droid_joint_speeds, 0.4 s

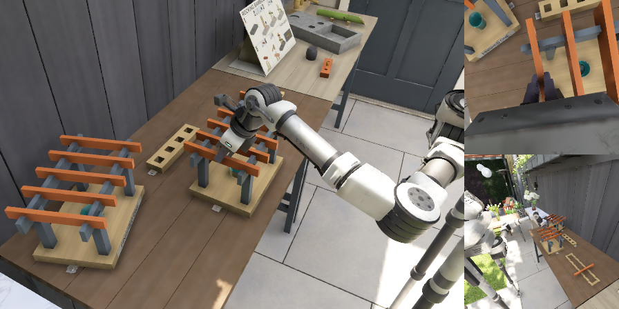R joints -89 94 76 101 93 79 -21, 725 329 193, 44 6 -90, 15 -99 0, 11. Torso joints 644. Camera 304 932 828, 41 -64 -65, -82 -57 4

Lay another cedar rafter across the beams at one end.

[0.00, -0.02, 0.02, 0.01, 0.02, -0.02, 0.00, 0.94, 0.000]
